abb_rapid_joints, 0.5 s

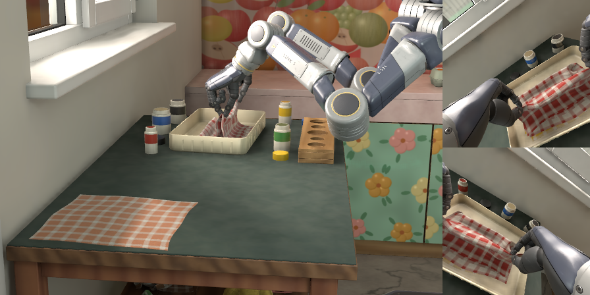R joints -48 56 55 90 -35 -84 -10, 584 -91 873, 1 13 -99, 100 -9 0, 0, tips 12 42 123, 19 52 124, 6 45 63, -10 43 56, -22 41 51. L joints 26 58 -54 86 36 -82 34, 600 104 873, -1 -13 -99, -100 9 0, 0, tips 17 -40 123, 20 -52 124, 6 -45 63, -10 -43 56, -22 -42 51. Torso joints 479. Base. Camera 374 1922 1278, 12 -96 -26, -99 -13 0
T_ROB_R: MoveAbsJ [-48.3,56.0,54.8,90.4,-35.4,-83.8,-10.0], vmax, fine, tool0;
T_ROB_R: g_MoveTo 0.0;
T_ROB_R: Set_thumb [11.7,41.6,122.6];
T_ROB_R: Set_index [19.3,51.5,124.3];
T_ROB_R: Set_middle [6.4,45.3,62.7];
T_ROB_R: Set_ring [-10.5,42.6,55.8];
T_ROB_R: Set_little [-22.0,41.4,50.9];
T_ROB_L: MoveAbsJ [25.9,57.8,-54.2,86.0,35.5,-82.1,34.3], vmax, fine, tool0;
T_ROB_L: g_MoveTo 0.0;
T_ROB_L: Set_thumb [17.2,-40.2,122.9];
T_ROB_L: Set_index [20.3,-51.9,124.3];
T_ROB_L: Set_middle [6.4,-44.9,62.5];
T_ROB_L: Set_ring [-10.1,-43.5,55.7];
T_ROB_L: Set_little [-21.9,-41.5,51.1];
Set_torso [478.9];
Set_base [0.0,0.0,0.0];

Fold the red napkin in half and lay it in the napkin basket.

T_ROB_R: MoveAbsJ [-44.9,56.0,55.1,83.2,-34.1,-78.5,-9.1], vmax, fine, tool0;
T_ROB_R: Set_thumb [16.9,57.1,116.2];
T_ROB_R: Set_index [19.9,35.4,116.6];
T_ROB_R: Set_middle [6.3,45.4,62.7];
T_ROB_R: Set_ring [-10.7,42.6,55.8];
T_ROB_R: Set_little [-21.3,40.6,51.6];
T_ROB_L: MoveAbsJ [23.3,57.9,-54.0,78.3,34.9,-76.5,32.1], vmax, fine, tool0;
T_ROB_L: Set_thumb [16.9,-56.0,116.4];
T_ROB_L: Set_index [19.6,-35.9,116.6];
T_ROB_L: Set_middle [6.4,-44.7,62.7];
T_ROB_L: Set_ring [-10.0,-43.1,55.6];
T_ROB_L: Set_little [-21.5,-41.5,51.1];
